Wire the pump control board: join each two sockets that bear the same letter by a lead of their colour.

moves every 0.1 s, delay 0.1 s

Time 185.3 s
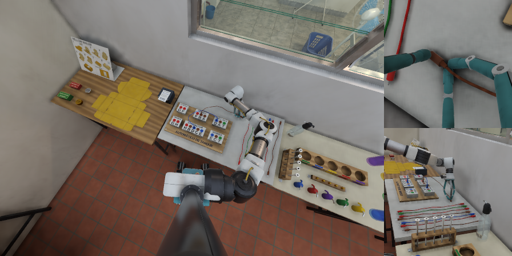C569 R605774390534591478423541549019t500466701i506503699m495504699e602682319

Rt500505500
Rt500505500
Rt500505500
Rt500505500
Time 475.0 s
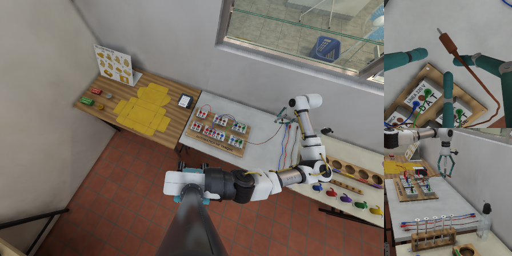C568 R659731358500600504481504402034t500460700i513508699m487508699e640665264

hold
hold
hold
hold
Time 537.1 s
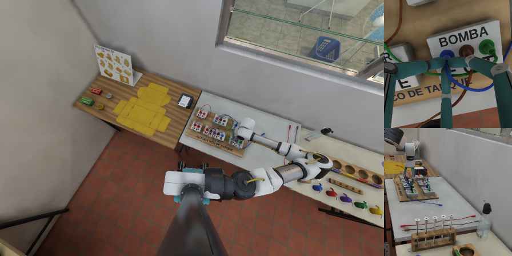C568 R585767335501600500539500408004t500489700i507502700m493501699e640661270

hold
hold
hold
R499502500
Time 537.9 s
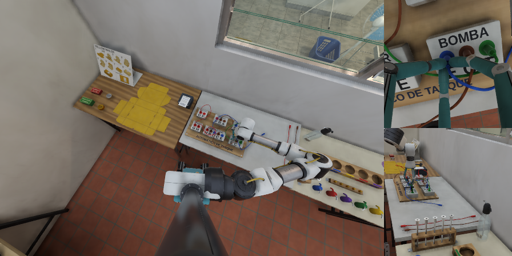C568 R585768335501600500539500408005t500491699i508503701m492497698e640661271

R498510497t500503500
R499512496t500504499
R499511497
R500511496t500503500
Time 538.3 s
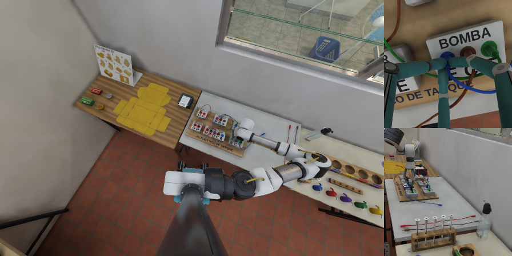C568 R585770335501600501539500408005t500491700i508504700m492496698e640662271

R500509496
R500504497m503498499
R500499498
R500498499
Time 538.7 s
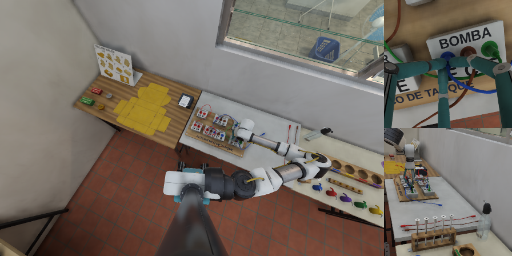C568 R585770335501600501539501408006t500491700i508504700m492496698e641662271

hold
hold
hold
Rt500497499i504502500m499507501
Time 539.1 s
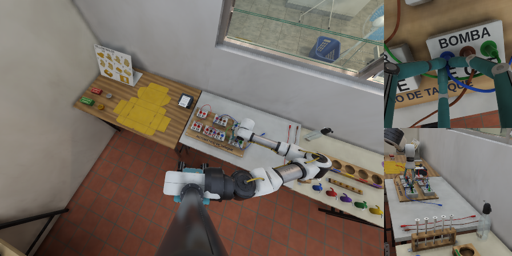C568 R585770335501600500539500408006t500490701i508503701m491496698e640662271

Ri503502499
Rm499507500
Rt500497499i503502500m500507499
Ri502501501m500507499
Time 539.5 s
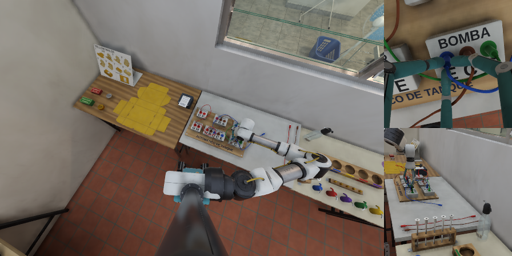C568 R585770335501600500539500408010t500488700i511505700m490503699e640662271

Rt500497499i501500501m496505501
R498498499t500495500i500501500m496501501
Rt500494501
Rt500494501i501502499
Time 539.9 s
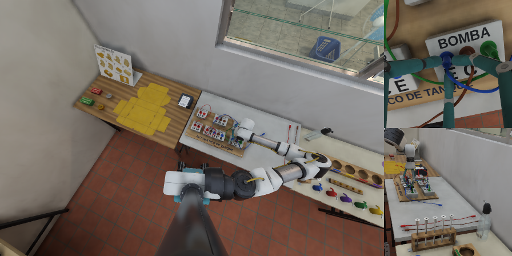C568 R585770334501600500539500408018t500482699i512506700m488508699e640662271

Rt500494501
Rt500495500
Rt500495500
Rt500495500
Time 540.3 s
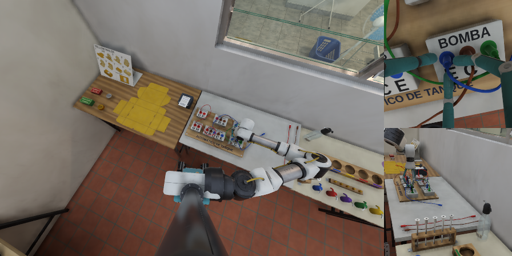C568 R584770334501600500539500408024t500475700i513507700m487508699e640662271

Rt500494500
R499492499t500494500
R499480499t500494500
R499464500t500494500
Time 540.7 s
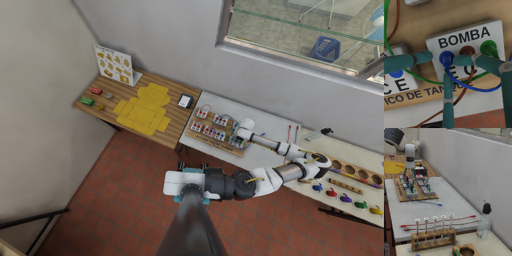C568 R584769334501600500539500408029t500467700i514507700m487508699e640662271

R499449500t500494500
R502438501500502500500
R505432502500505500500
R515434503500512500500t500499500
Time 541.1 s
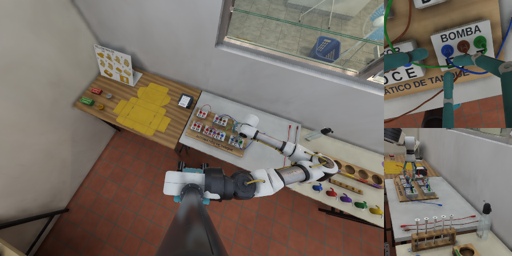C568 R585753335501600501538500407034t500461700i514507700m487508699e641658267

R529442505500520500500
R545458507500527501500
R558476508500530501500
R565492509500532500500
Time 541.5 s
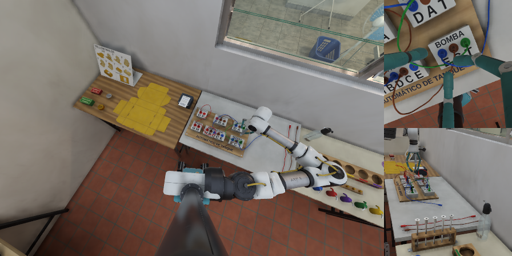C568 R595736337500600501516501401034t500460700i513507700m487508699e643654260

R568502510500532500500
R569507512501532499500
R569510512501532499500
R568514512501532499500
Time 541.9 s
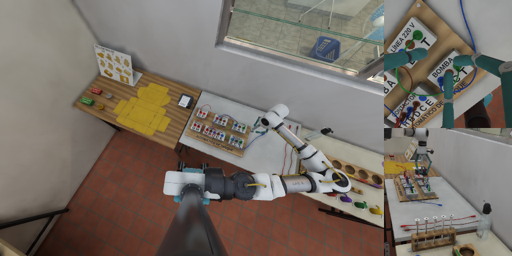C568 R618736341500600501480501402034t500460700i513507700m487508699e643654253

R566520511501532499500
R562528511501532499500
R557536510501532498500
R549545508501532498500
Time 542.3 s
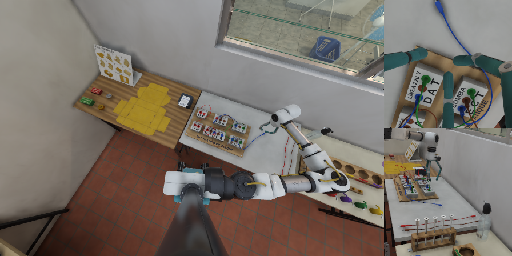C568 R639744346500600501446501416034t500460700i513507700m487508699e643654253

R540553506501531498500
R529559504501529498500e498507524
R518562502501526498500e496508527
R510557501501520498500e496509527
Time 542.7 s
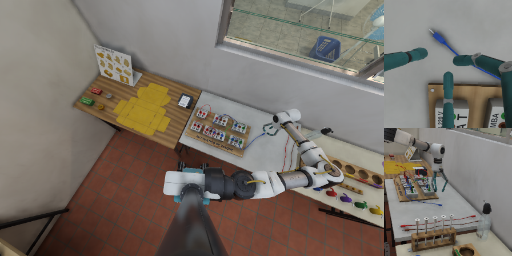C568 R652762348502600501420502440034t500460700i514507700m487508699e642657259

R503549500501512499500
R500536499
hold
hold
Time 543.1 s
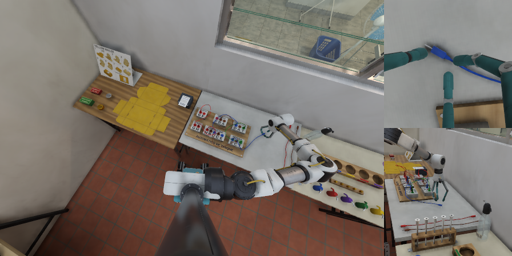C568 R654778348503600501413503451034t500460700i514507700m487508699e641659266

R499500499
hold
hold
R499503500500501499500
R500509501
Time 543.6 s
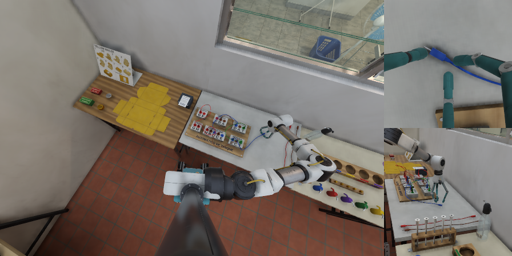C568 R654779348503600502413503451034t500460700i514507700m487508699e640659267

R501514502501501499500
R501515502
R500512501501501500500
R499509500
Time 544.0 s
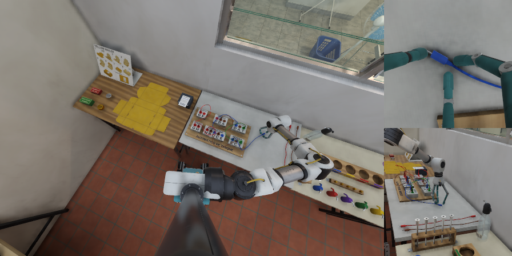C568 R655783349504600502412504452034t500460700i514507700m487508699e640661269

R499505499
R499502499
hold
hold
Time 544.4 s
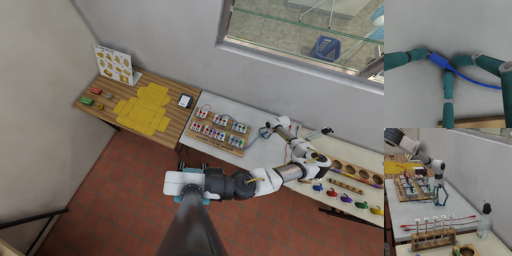C568 R655786349504600502412504453034t500460700i514507700m487508699e639662271

hold
hold
hold
hold
Ri497499501m503498501
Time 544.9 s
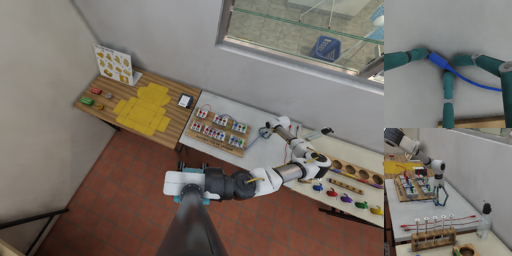C568 R655786350504600502412504453034t500460700i514507700m487508699e639662271

hold
Ri497498501
Ri496498500m504497500
Ri496498500m504497500
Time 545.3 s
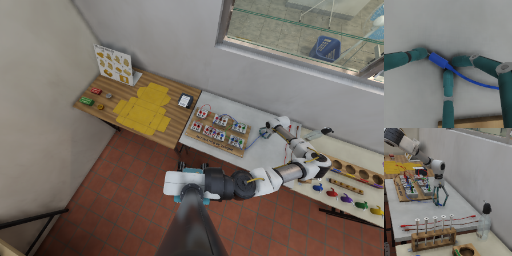C568 R655786350504600502412504453031t500460700i511506701m490506700e640662271

Rt500501499i495497499
Ri494497498
Rm501499500
Rt500500501i499499500
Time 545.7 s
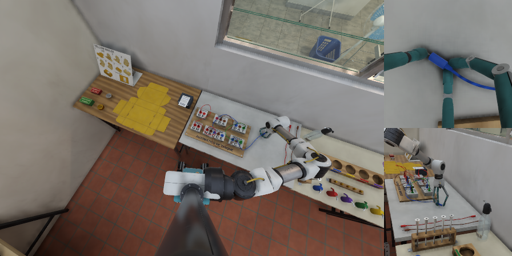C568 R655786350504600502412504453023t500460699i506503700m494504700e639662271

hold
Rt500501501i501500500
Rt500501501
Rt500500501
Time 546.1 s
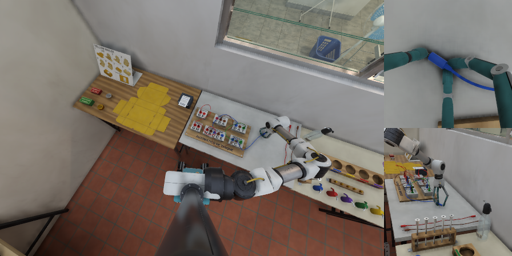C568 R655786350504600502412504453022t500460700i506503700m494503700e639662271

Rt500499500
R499498498501500496500t500499499
R500498498504500490500t500498499
R500497499507500485500t500499499
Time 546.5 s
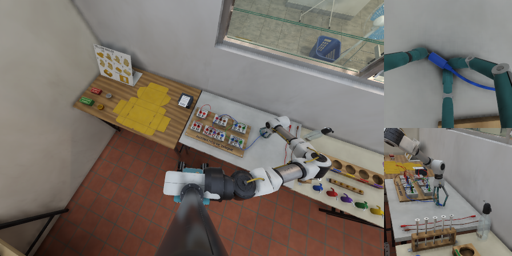C568 R655786350504600503412505453023t500460700i506503700m494503700e640662271

R499497499510500482500m501500499
R498497499511500481500t500501500
R498498500511500481500
R498497500509500484500
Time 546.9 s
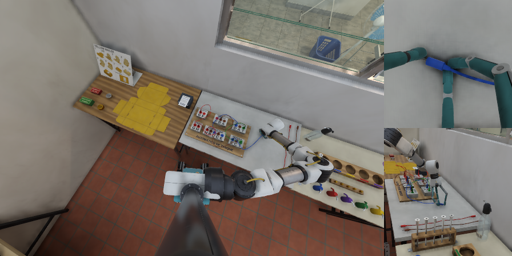C568 R657786350523597511415525455023t500459699i506503700m494503699e641662266

R498498500506499490500
hold
hold
hold
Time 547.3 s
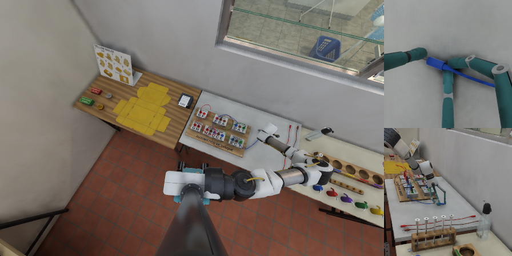C568 R658785351536591519419540457023t500459699i506503700m494503699e641663264

hold
R499498499502494498500
R499498498503487496500
R500498497504482494500
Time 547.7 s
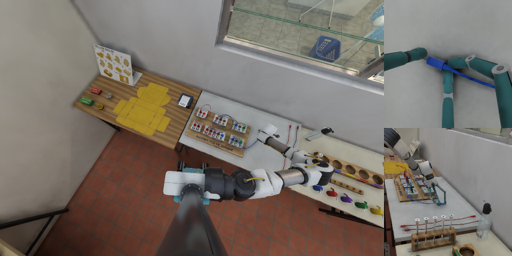C568 R658785351536591521421542455023t500459699i506503700m494503699e641663263

R500498497504480494500
R499498498504479494500
R499498498504480495500
R499498498504485497500
